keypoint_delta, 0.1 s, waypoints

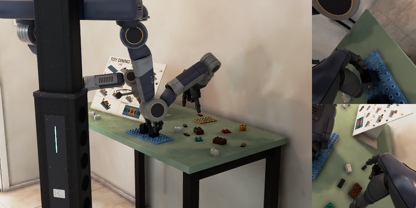R 148 527 2034, -1 100 0, -48 0 88, 72, tips 15 -12 123, 15 106 123, 6 43 77, -10 40 66, -21 39 59. L -15 607 1991, 15 98 12, -64 1 76, 25, tips 15 -24 124, 23 -64 125, 7 -65 125, -10 -43 56, -22 -42 50. Base. Camera 1413, 0 24 97, 100 1 0

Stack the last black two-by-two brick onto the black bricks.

R499499501502501494500501503t500500500i501499500m500500497r500500499l500500499 L502500500505500490487501512t503465486i498518493m499516492r500500500l500500500 B500500500
